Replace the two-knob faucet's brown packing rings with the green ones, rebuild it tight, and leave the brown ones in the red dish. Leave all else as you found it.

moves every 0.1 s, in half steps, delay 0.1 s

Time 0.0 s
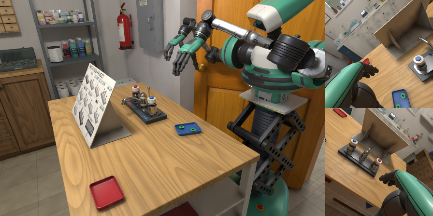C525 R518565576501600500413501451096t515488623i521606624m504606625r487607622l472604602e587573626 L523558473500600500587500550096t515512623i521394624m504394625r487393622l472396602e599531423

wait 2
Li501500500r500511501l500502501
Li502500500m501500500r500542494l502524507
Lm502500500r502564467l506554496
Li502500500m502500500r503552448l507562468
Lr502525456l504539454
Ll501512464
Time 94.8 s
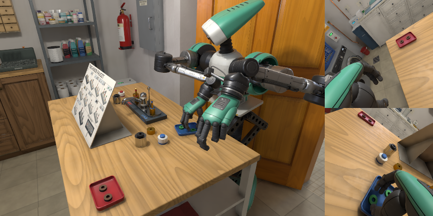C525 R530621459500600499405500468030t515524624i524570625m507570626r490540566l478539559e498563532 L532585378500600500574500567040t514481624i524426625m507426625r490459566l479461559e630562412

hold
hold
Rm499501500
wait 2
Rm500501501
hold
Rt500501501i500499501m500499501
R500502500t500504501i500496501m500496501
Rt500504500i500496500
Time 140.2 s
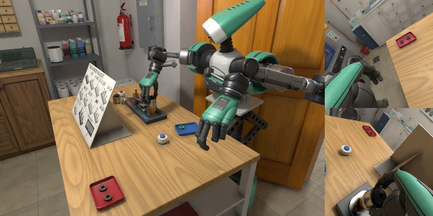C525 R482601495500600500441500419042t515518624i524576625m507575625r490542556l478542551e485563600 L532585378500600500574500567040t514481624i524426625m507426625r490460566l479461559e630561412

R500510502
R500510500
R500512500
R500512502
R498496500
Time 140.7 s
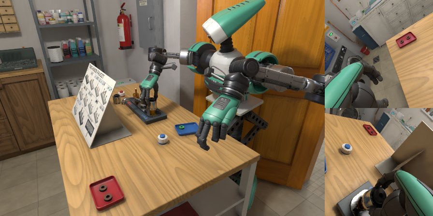C525 R482604495500600500441500419042t515518624i524576625m507575625r490542556l478542551e485564600 L532585378500600500574500567040t514481624i524426625m507426625r490460566l479461559e630561412

hold
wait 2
Rt499514497r500501500
hold
R500500502
R500504502
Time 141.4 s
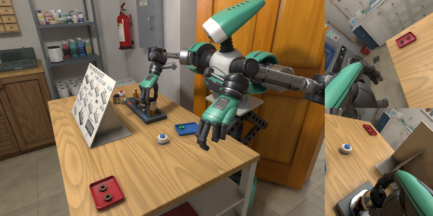C525 R482603495500600500441500419042t516518624i524576625m507575625r490543556l478542551e485564600 L532585378500600500574500567040t514481624i524426625m507426625r490460566l479461559e630561412

R498508502
R498512500
R498512500
R498512502
R498510502
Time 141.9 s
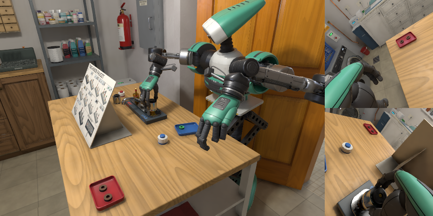C525 R482605495500600500441500419042t515518624i524576625m507575625r490543556l478542551e485565600 L532585378500600500574500567040t514481624i524426625m507426625r490460566l479461559e630561412

R498512502
R498512500
R498512500
R498510502
R498512502
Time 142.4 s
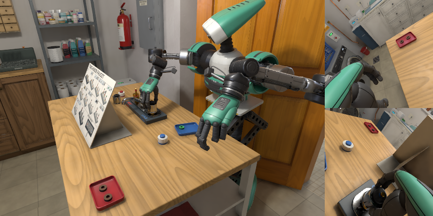C525 R482608495500600500441500419042t515518624i524576625m507575625r490543556l478542551e485566600 L532585378500600500574500567040t514481624i524426625m507426625r490460566l479461559e630561412

R498512502
R498512502
R498510502
R498498502
hold
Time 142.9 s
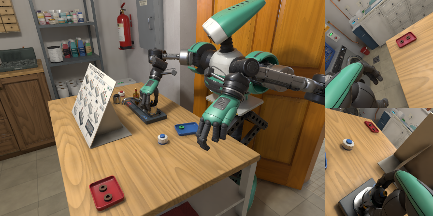C525 R482610495500600500441500419042t515518624i524576625m507575625r490543556l478542551e485567601 L532585378500600500574500567040t514481624i524426625m507426625r490460566l479461559e630561412

hold
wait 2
R498500500
Rt499507499i499496499m500497499
R498498500t500501500i500501500m500500501
R498496500t500499500m500501500
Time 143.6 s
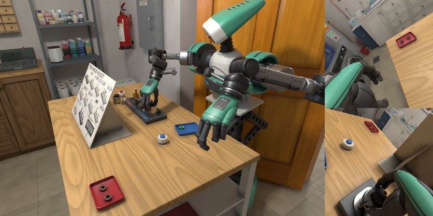C525 R482610495500600500441500419042t515518624i524576625m507575625r490543556l478542551e485567600 L532585378500600500574500567040t514481624i524426625m507426625r490460566l479461559e630561412

Rt500499500i500502500m500502500
R500494502t500498500i500502500m500502499
R500490502t500498500i500503500m500503500
R502478500t500492500i500508500m500509500r500498503l500499503
R502464500m500509500r500497504
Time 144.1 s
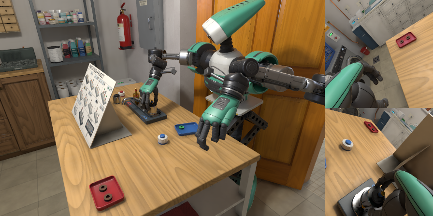C525 R481609495500600500441500419048t515515624i525579625m507577625r490543556l478542551e485566601 L532585378500600500574500567040t514481624i524426625m507426625r490460566l479461559e630561412

R502442498i499505500r500498507l501498506
R501420496i499502500
R509428473500496500500r500500504l500500503
R518464435500488500500l500500502e488478433
R523500409500484500500r500500502l500500502e487488413
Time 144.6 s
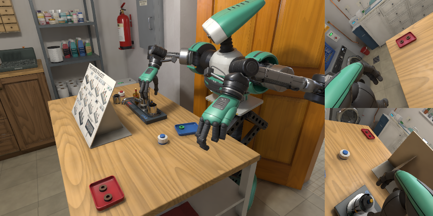C525 R482593493500600500442500419063t515508624i524586625m507586625r490540564l479539557e484561596 L532585378500600500574500567040t514481624i524426625m507426625r490460566l479461559e630561412

R526522402500484500500e491500410
R526532402500484500500
R525538406500484500500r500500501
R525540406498486500500
R525540406498486500500
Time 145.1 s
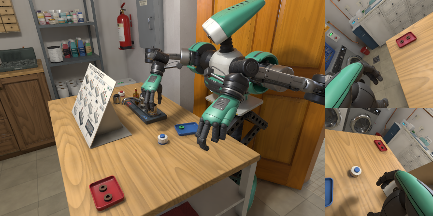C525 R489598467501600501455501411063t515508624i524586625m507586625r490540566l478539559e482561572 L532585378500600500574500567040t514481624i524426625m507426625r490460566l479461559e630561412

R525540408498486500500e518514419
R523538412498486500500e523512425
R519532425498488500500
R514524448498492502500
R508514471496494502500
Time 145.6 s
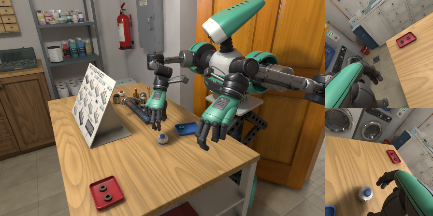C525 R495608443501600501467502406063t515508624i524586625m507586625r490540566l478539559e487565550 L532585377500600500574500567040t514481624i524426625m507426625r490460566l479461559e630561412

R503506488
hold
hold
hold
R502512502t500504500i500498500m500499500
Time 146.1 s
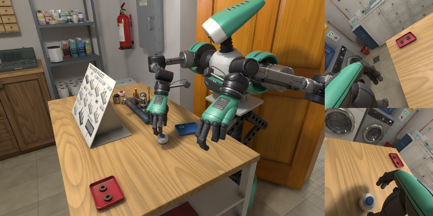C525 R495610439500600500469500405063t515508624i524586625m507586625r490540566l478539559e489567547 L532585378500600500574500567040t514481624i524426625m507426625r490460566l479461559e630561412

R502528502t500514500i500494500m500494500r500500498l501500499
R502540502t500505500i500498500m500498500r501500500l501500500
R502546502t500513499i500493500m500493499r500500498l501500499
R500542502t500499500i500498500m500498500r500500501l500500501
R500530500500502500500t500505500i500493500m500493500
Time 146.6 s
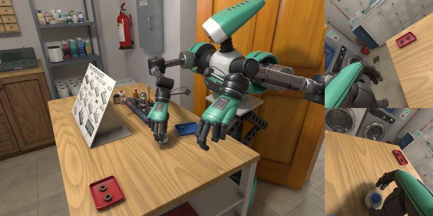C525 R496619440500600500469500405046t515519624i524580625m507581625r490540565l479539559e489571547 L532585378500600500574500567040t514481624i524426625m507426625r490460566l479461559e630561412

R500516500i500489500m500490501
R500504500500502500500m500489500
Rt500503500i500495500m500495500
Rt500509499i500497499m500497499r500500499
Rt502526493i499490497m499491496r500500497l500500498
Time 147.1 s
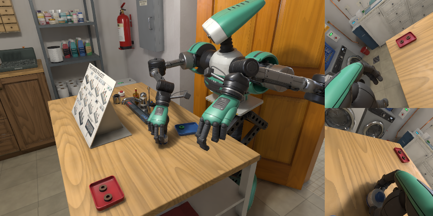C525 R496622439500600500468500405037t515519624i524571626m507572626r490540566l479539560e489573547 L532585378500600500574500567040t514481624i524426625m507426625r490460566l479461559e630561412

Rt504539486i498483495m499483493
R500496502t504539484i497480494m499481492r500500497l501500497
R500480504t505539484i497478493m499479492r500500497e498484502
R499462508t504532489i498481495m500483494l501501498e495476509
R493448529500504500500t503526492i498484496m500485495r500500497l501500498e487472526
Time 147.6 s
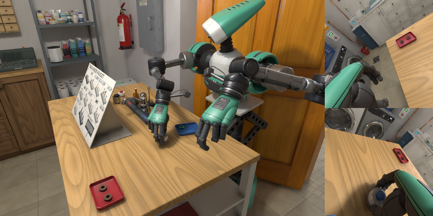C525 R496619440500600500468500405032t515524624i524571625m505571625r490540562l479539556e489571548 L532585377500600500574500567040t514481624i524426625m507426625r490460566l479461559e630561412

R488442552502508500500m500486496l500500498
R482440569502512498500r500500497l500500498
R480446579500512498500
R478450583500512500500t503526492i499485496r500501497l500501498
R478450583502514500500t503524493i499486497m500487496l500501498e487474574
